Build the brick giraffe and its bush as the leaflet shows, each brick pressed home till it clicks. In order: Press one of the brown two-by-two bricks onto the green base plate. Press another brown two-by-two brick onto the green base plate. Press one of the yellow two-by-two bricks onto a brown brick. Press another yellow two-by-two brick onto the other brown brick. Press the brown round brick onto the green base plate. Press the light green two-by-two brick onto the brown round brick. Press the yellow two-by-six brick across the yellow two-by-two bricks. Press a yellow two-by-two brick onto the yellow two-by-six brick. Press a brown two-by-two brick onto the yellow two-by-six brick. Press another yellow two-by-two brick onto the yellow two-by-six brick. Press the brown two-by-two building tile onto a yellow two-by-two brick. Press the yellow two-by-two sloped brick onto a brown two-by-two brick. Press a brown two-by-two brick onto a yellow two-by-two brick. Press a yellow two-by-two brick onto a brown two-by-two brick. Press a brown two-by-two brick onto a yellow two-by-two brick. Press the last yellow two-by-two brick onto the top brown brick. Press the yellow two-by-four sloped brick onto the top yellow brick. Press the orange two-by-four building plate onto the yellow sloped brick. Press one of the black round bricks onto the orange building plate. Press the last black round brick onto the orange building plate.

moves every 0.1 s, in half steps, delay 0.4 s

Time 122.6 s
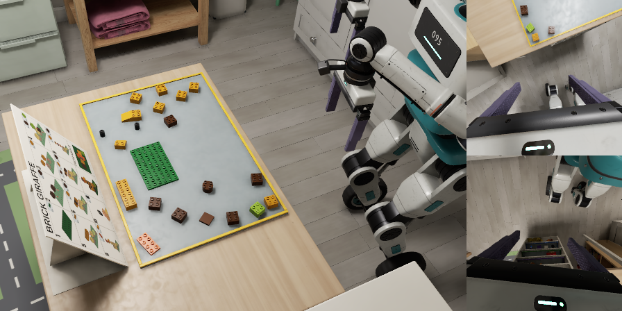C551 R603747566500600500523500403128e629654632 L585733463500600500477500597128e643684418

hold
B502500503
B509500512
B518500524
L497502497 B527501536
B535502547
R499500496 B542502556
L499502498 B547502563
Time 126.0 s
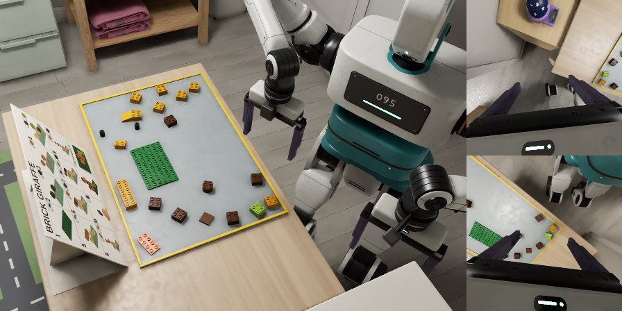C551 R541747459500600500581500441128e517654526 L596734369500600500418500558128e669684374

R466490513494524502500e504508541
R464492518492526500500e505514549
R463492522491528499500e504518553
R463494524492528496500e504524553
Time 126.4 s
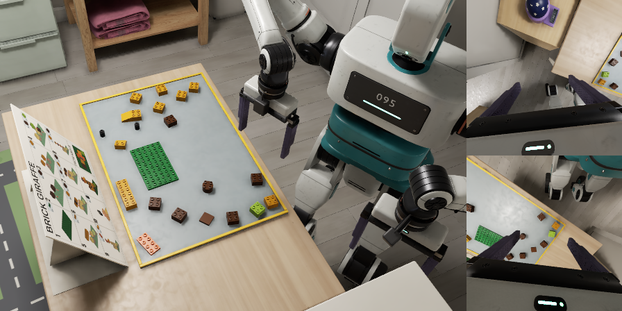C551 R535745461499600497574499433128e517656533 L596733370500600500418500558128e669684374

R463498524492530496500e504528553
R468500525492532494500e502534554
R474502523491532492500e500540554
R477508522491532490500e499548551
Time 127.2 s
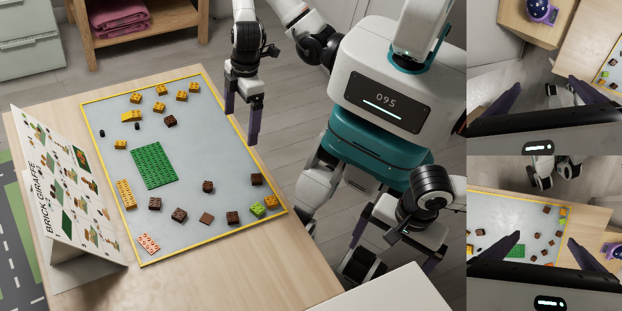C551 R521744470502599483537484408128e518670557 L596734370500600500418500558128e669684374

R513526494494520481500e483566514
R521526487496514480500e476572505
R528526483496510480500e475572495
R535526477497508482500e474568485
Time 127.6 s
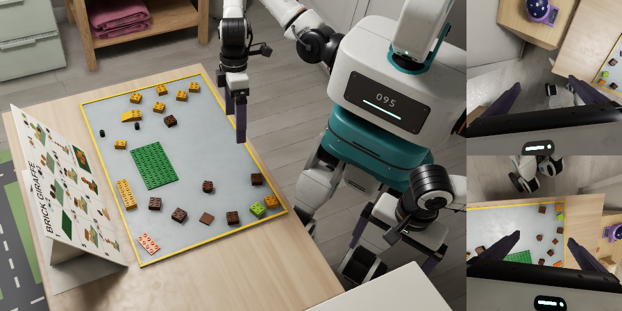C551 R519747473509596475517474405128e517681564 L596733370500600500418500558128e669684374

R540524473499504484500e471560473
R541522471502500487500e469550461
R544520472503498489500e468544458
R544518474506496492500e470536451 Le498500501
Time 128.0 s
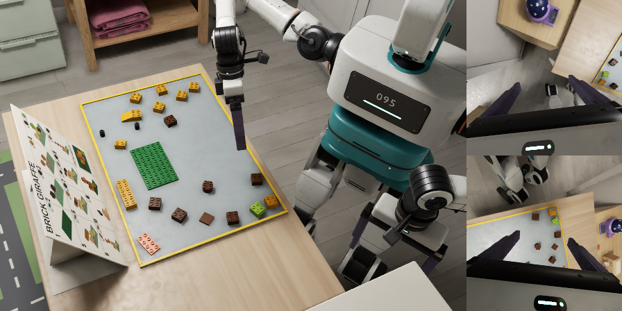C551 R525754469522592469500468405128e511700565 L596733370500600500418500558128e669684374

R542516474507494496500e468526445
R544516474508492500500e467516435
R538516480509492503500e472504437
R529514487510492505500e477492444
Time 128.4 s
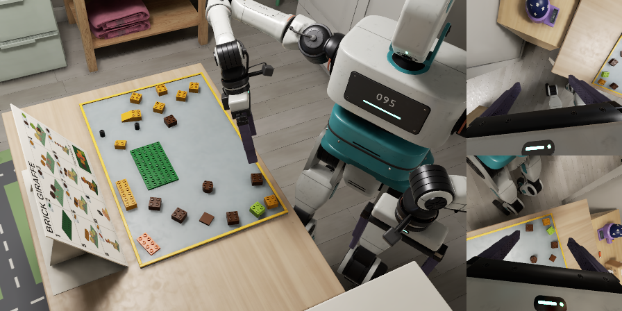C551 R533758464530590470497469405128e506708558 L596733369500600500418500558128e669684374

R524514490511492507500e480488443
R517512495512494511500e483482445
R511512496510494514500e489474449 Le503496501
R506512498509494516500e492470452
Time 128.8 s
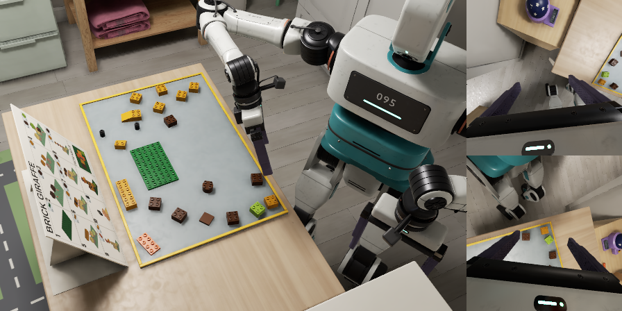C551 R542761459532592477502476403128e499712545 L596734369500600500418500558128e669684374

R501510502509496516500e494470460
R495508504509498516500e497468463
R490506503509498516500e498470465
R489506504507500517500e501470468
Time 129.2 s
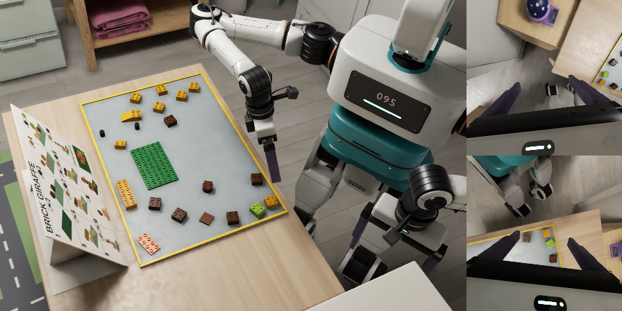C551 R546764457525596487508485402128e496708533 L596734369500600500418500558128e669683374

R487504504507500515500e502472474
R487502504506500513500e502474480
R489502504503500510500e505474488
R490502503502500508500
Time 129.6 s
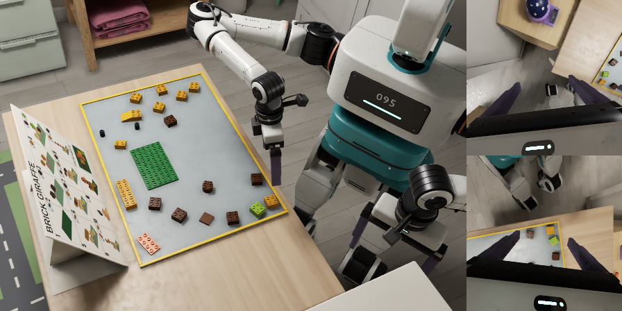C551 R545766458512599495512494401128e495699522 L596733370500600500418500558128e669683374

R492500502502500506500
R494500502501500504500
R498500501
hold
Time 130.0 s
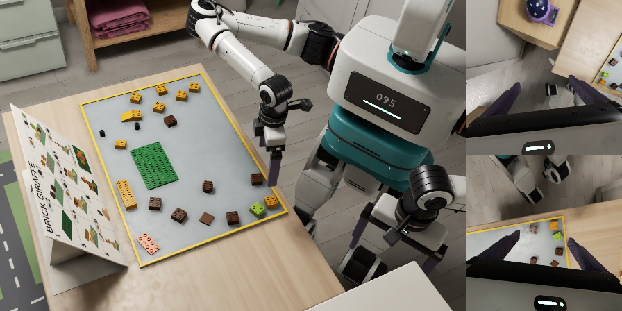C551 R542767458503600499512498401128e495695520 L596734369500600500418500558128e669683374

hold
R498510507500500500460
R496522514500502500460
R494542521500502500460
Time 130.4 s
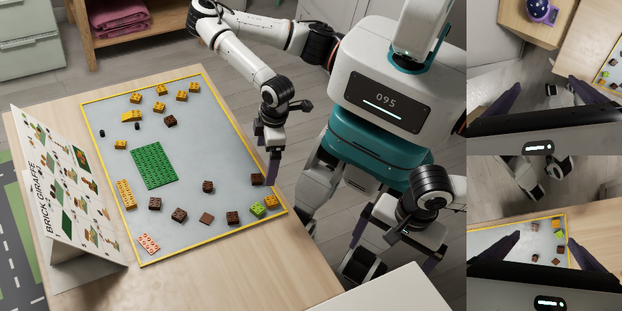C551 R541767459500600500512500401128e496694519 L596733370500600500418500558128e669683374

R493562525e498522521
R491570526501500502460e497528518
R493568523501500502460e496530516
R493558519500500500460
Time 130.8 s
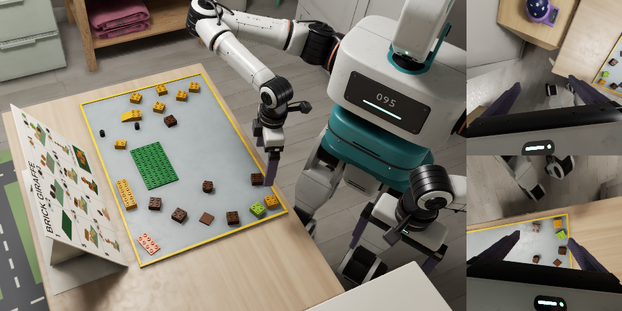C551 R540772462500600500511500401125e495697521 L596733370500600500418500558128e669683374

R496544514500500500477
R499528509
R497516505
hold
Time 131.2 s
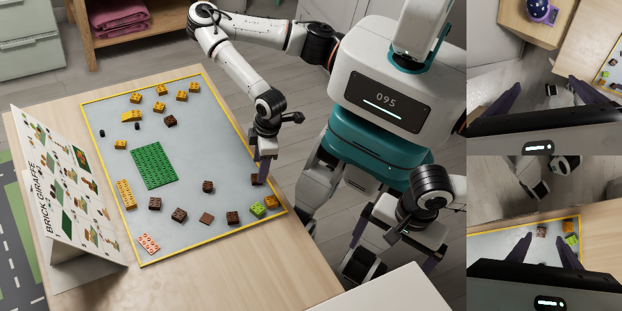C551 R539786466500600500511500401054e495701524 L596733370500600500418500558128e669683374

hold
hold
hold
hold
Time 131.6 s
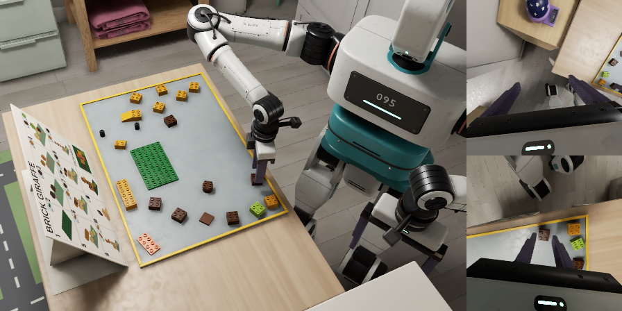C551 R538791468500600500511500401041e495705526 L596733369500600500418500558128e669683374

R503508501
R503516503500498500500
R501526502
R500532500
R500526500
R500514500
hold
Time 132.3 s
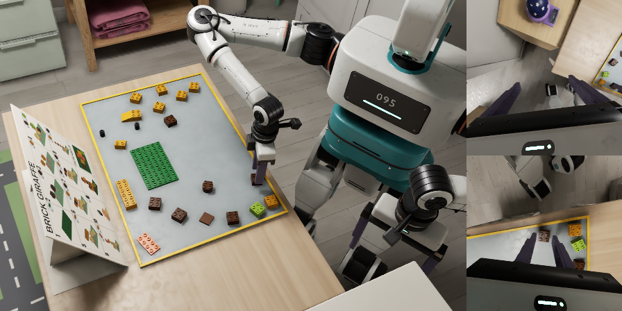C551 R539794468500600500512500401041e495706525 L596733369500600500418500558128e669683374

hold
R500500500500500500478
hold
hold
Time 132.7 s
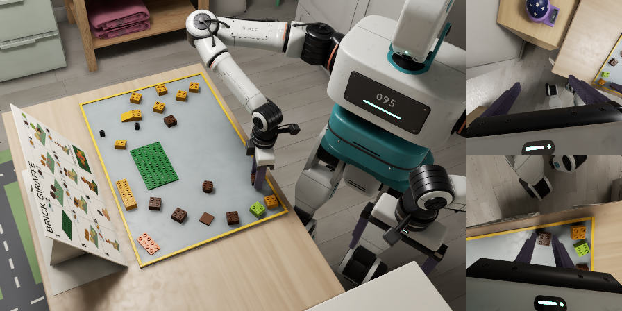C551 R538798468500600500512500401041e494708524 L596733370500600500418500558128e669683374

hold
hold
hold
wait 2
R494484500500502500500
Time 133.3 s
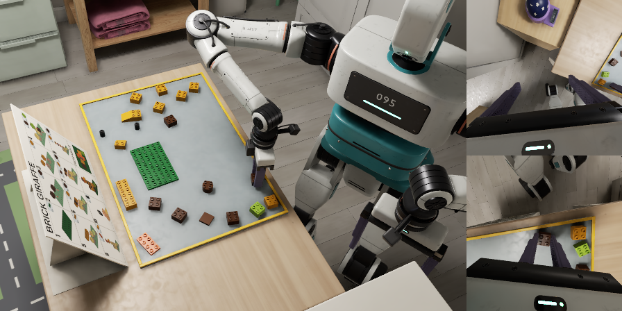C551 R538799468500600500512500401030e494708524 L596734369500600500418500558128e669683374

R483468499500508500500
R460464500500520500500
R435470499500532500500
R414482499500542500500
R401492499500548500500
R396498501501550502500
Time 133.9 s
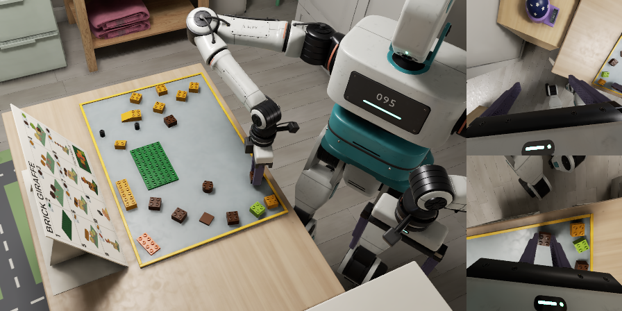C551 R537795468500600500509500400030e495707527 L596734369500600500418500558128e669683374

R393498499501550502500e507498523
R395498499501550502500e504494511
R395498499501550502500e501496502
R395500499501552502500e498498494
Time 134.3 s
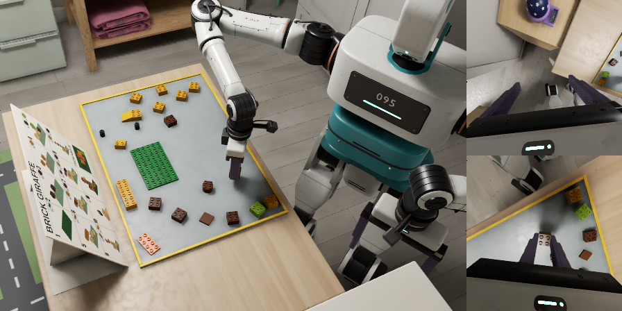C551 R519790468501600500479500402030e497706538 L596733370500600500418500558128e669683374

R397500498501550502500e496498489
R406500500501546502500e495498485
R416500501499540503500e494500481
R433502500499532503500e495500483
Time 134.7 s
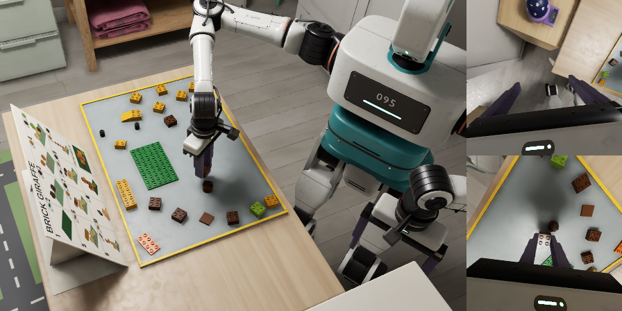C551 R493790468501600501439501421030e498706540 L596733370500600500418500558128e669683374

R449502499501524502500e497496484
R466502498501516502500
R481504500500510500500
hold
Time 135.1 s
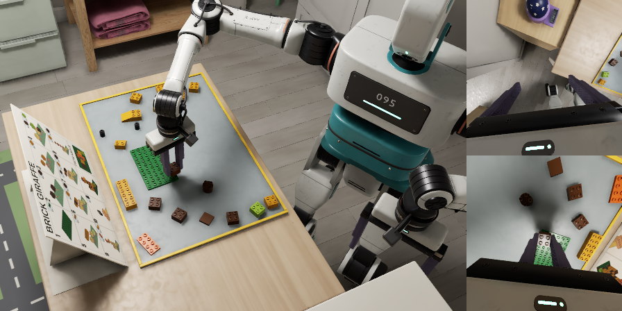C551 R473790468501600500416501445030e497706536 L596733370500600500418500558128e669683374

hold
hold
R500500500
hold
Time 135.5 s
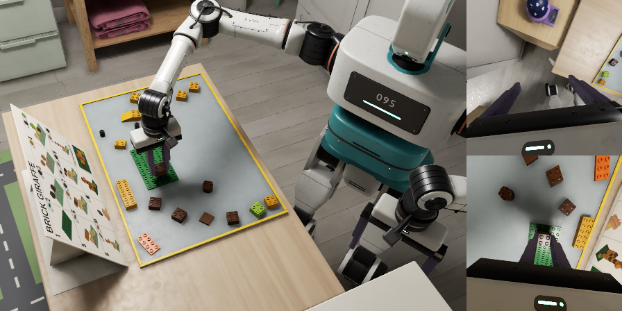C551 R466791468501600501411501455030e496705534 L596733369500600500418500558128e669683374

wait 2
R502510499
R503520501
R501520502
R500518500
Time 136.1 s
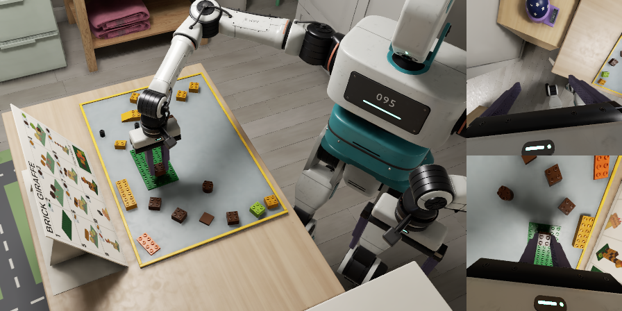C551 R466791468501600500411501455030e496705534 L596733370500600500418500558128e669683374

R500518500
R501520502
R500524500
R501530502500498500500
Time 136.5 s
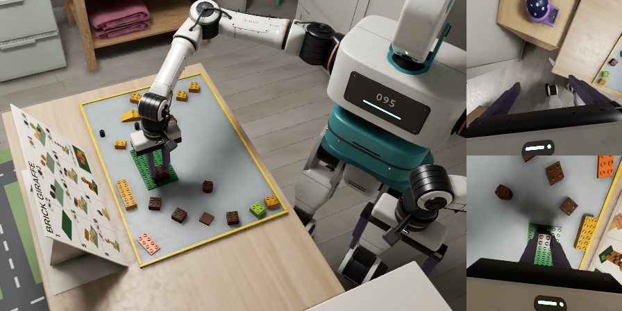C551 R467795468501600501411501455030e496706533 L596733370500600500418500558128e669683374

R501532502
hold
hold
R501534502
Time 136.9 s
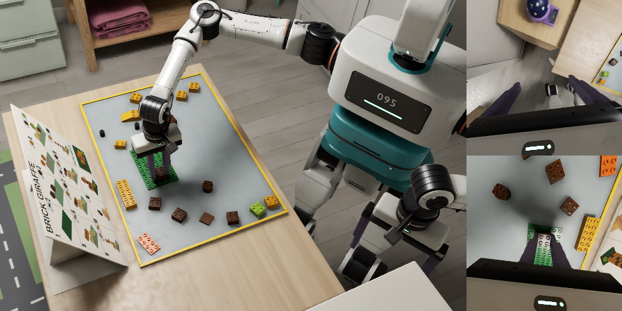C551 R467796468500600501411500455030e496707533 L596733370500600500418500558128e669683374

R501536502
R499538503
R501540502
R501542502
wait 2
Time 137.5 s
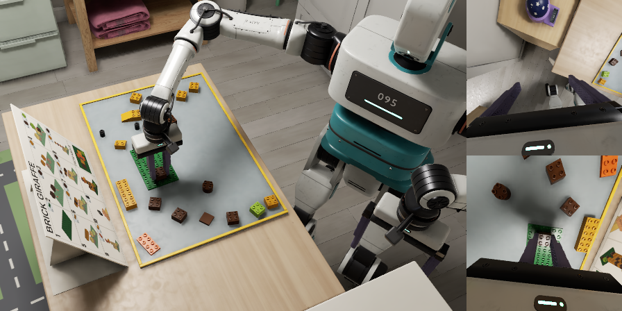C551 R467796468499600500411500454030e496707533 L597733370499600500418500558128e669683374

R501544502
R501546502
R501548502
R501550502
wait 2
R501524502
R501502502
R501494502
R500488500
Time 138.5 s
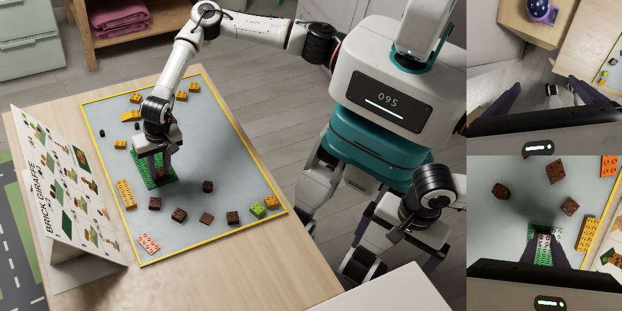C551 R467796468499600501411499454030e496707533 L597733370499600500418500558128e669683374

hold
hold
R500500500
hold
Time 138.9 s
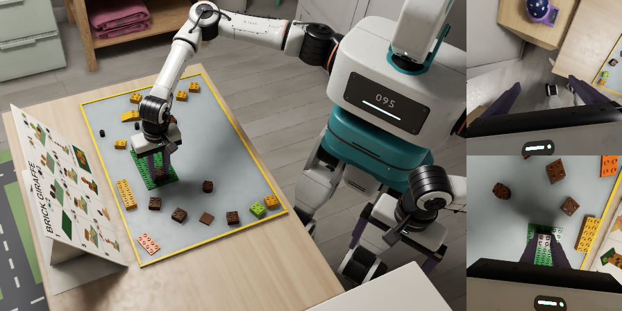C551 R467795468500600501411500454030e496707534 L596733369500600500418500558128e669683374

hold
hold
hold
R500504500
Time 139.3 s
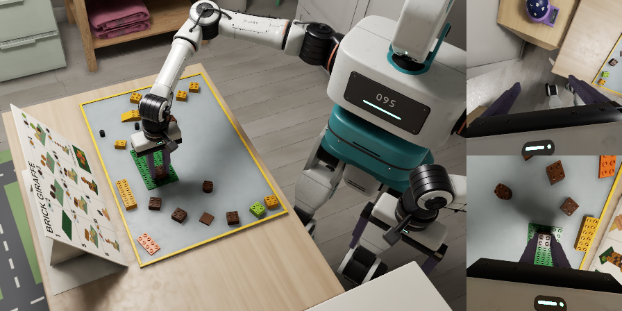C551 R467795468500600501411500454030e496707534 L596733370500600500418500558128e669683374

R500510500
R500516500
R501520502
R503522501
R503528501
hold
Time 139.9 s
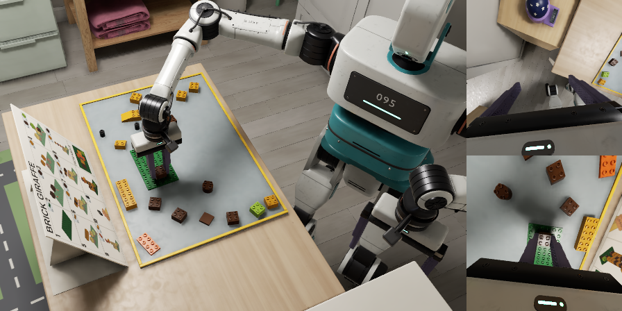C551 R467795468500600501411500454030e496707534 L596733370500600500418500558128e669683374

R503524501
hold
hold
R503512501
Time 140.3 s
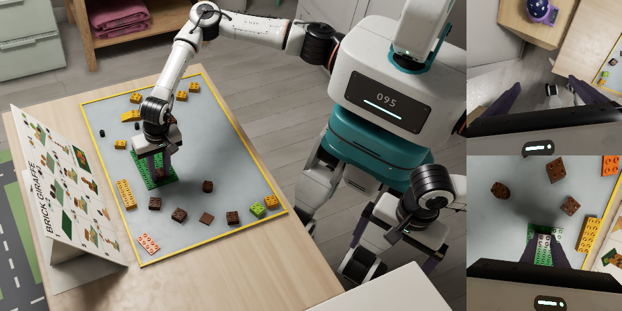C551 R467797468500600500411500454030e496707533 L596733370500600500418500558128e669683374

R503502501499500498511
R503500501
R502498499
hold
hold
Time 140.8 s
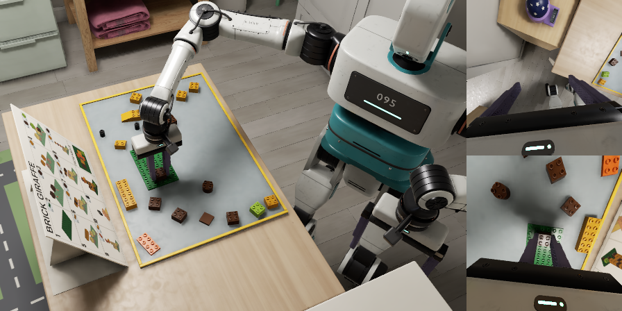C551 R467797468500600500411500454030e496708533 L596734370500600500418500558128e669683374

hold
hold
hold
R500486500500502500500
R499470496500504500500
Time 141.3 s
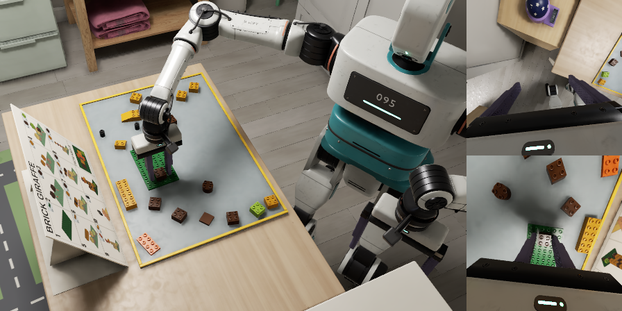C551 R467797468500600500411500454041e496708534 L596733369500600500418500558128e669683374

R499456484500510500500
R499452469502518499500
R498468446502532499500e493478450
R497490428500544500500e491486430
R496504426501544502500e494496426
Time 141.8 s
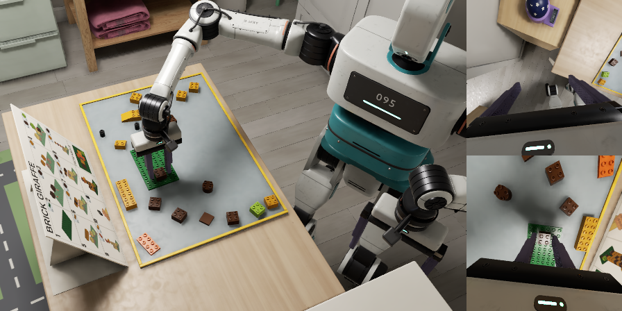C551 R467794468500600500410500455041e496707534 L596733370500600500418500558128e669683374

R498514434500540500500
R496514447498532501500
R498512461500524500500
R499508475501514502500
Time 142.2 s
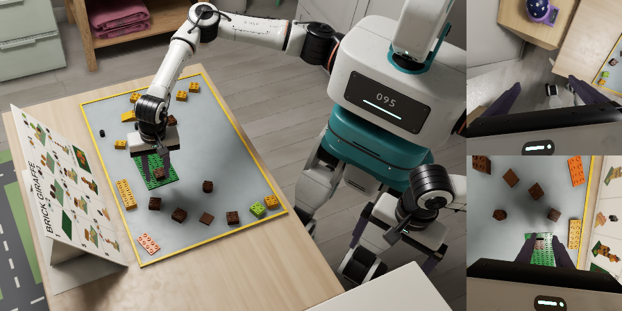C551 R466787456501600500403501477041e495703524 L596733370500600500418500558128e669683374

R500506485499508503500
hold
R500502500
hold
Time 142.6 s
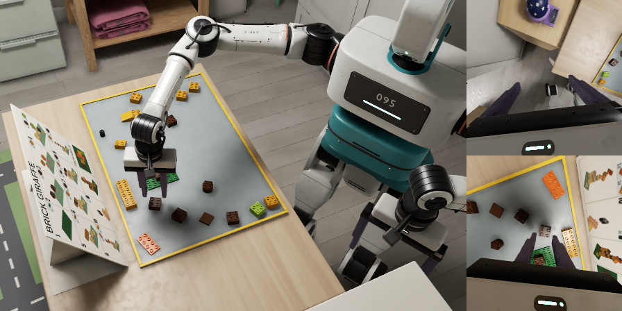C551 R466789445501600501400501503041e494704511 L596733370500600500418500558128e669683374

hold
R500500500
hold
hold
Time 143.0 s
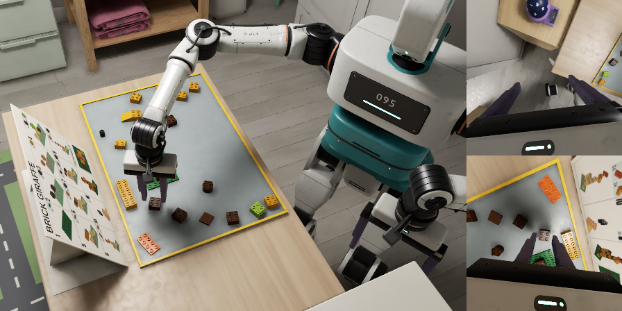C551 R466790443500600500400500506041e495705510 L596733370500600500418500558128e669683374

R500510500
R500520500
R501530502
R500534500
R500526500
R500514500
R500506500
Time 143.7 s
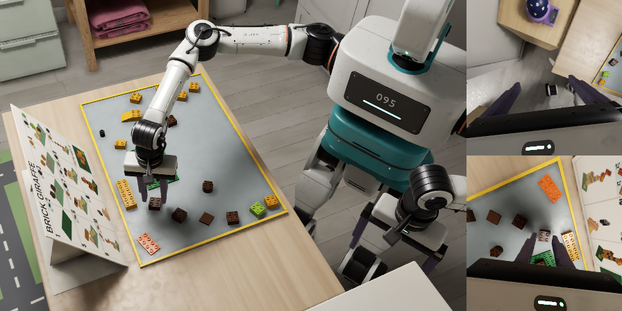C551 R466793443500600500400500506041e495706509 L596733370500600500418500558128e669683374

hold
hold
R500500500500500500478
hold
